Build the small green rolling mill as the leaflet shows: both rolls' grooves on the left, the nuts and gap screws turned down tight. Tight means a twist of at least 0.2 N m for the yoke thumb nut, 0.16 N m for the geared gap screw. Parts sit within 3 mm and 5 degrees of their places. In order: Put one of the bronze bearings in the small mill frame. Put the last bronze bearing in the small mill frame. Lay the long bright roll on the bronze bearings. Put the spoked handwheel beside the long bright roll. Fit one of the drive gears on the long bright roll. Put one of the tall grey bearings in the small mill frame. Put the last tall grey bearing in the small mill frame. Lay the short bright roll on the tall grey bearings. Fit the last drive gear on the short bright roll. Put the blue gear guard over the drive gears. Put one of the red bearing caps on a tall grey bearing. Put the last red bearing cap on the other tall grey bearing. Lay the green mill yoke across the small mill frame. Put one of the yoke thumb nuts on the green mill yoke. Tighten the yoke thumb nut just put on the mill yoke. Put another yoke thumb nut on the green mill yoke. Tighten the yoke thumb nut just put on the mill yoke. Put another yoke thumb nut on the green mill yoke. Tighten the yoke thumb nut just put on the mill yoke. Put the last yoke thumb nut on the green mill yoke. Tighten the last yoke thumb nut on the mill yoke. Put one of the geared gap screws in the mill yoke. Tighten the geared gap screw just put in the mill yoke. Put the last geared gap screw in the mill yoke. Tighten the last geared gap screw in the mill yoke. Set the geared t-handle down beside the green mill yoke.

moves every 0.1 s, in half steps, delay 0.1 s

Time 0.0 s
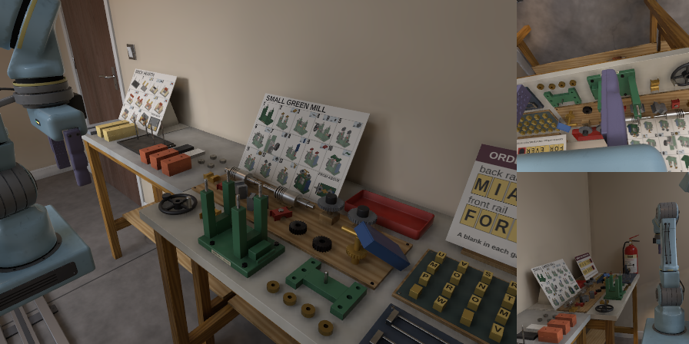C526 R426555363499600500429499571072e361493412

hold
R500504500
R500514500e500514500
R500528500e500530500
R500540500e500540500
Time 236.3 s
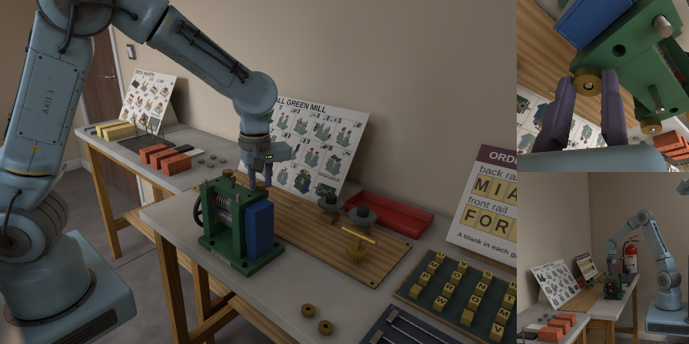C526 R497591414499600500400499492025e434496388

R508500514500606500500
R510500512500606500500
R512500511500606500500
R513500507500608500500
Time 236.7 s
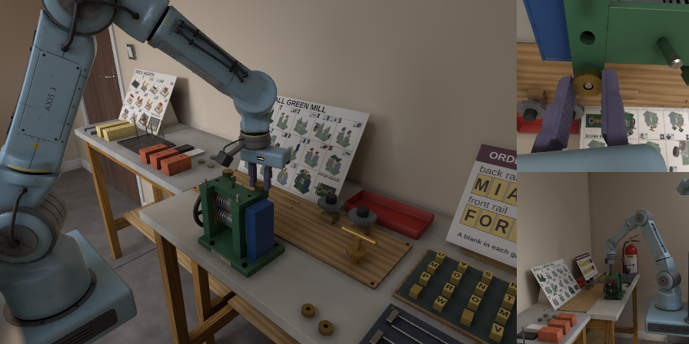C526 R498591416499600500424499566025e433496393

R515500506500610500500
R515500503500610500500
R514500502500612500500
R514500499500612500500
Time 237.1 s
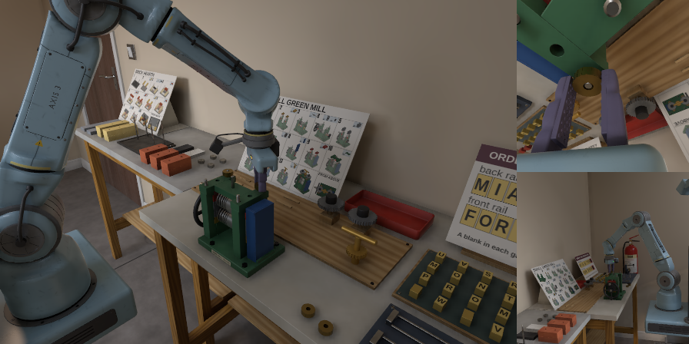C526 R500591418499600500496500600025e433497398

R515502496500616500500
R513502494500616500500
R511502491501616502500
R508502491501616502500
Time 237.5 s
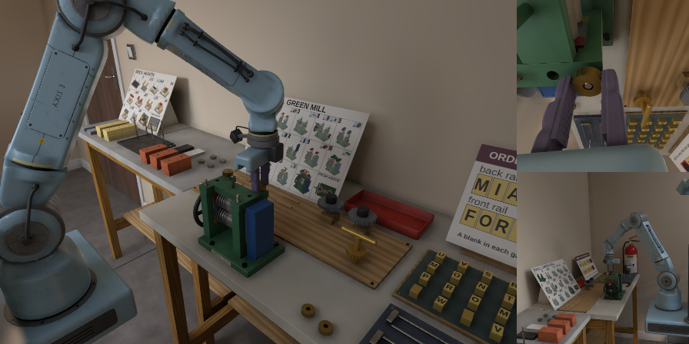C526 R503591417499600500573501568025e433499403

R507502489500616500500
R504502489500618500500
R500502490500616500500
R498502491498616501500
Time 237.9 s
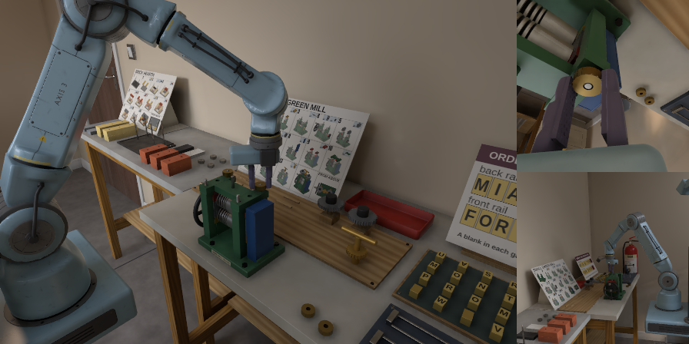C526 R503591414500600500599500487025e432500409

R497502493500616503500
R495502494501616502500
R492502496500618500500
R490504498500616500500
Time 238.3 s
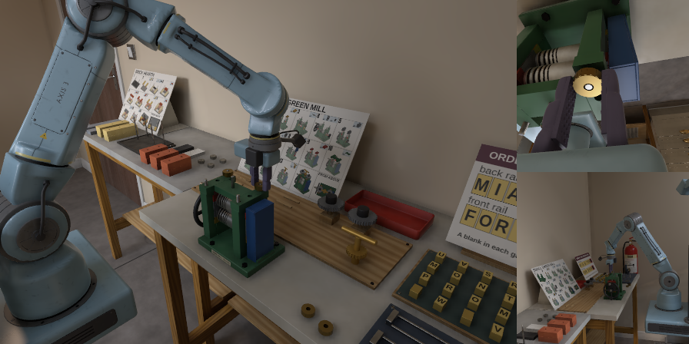C526 R502591412499600500555501416024e430502417

R489504499501616502490
R490502500501594502509
R493502498500548500500
R499502496500492500500
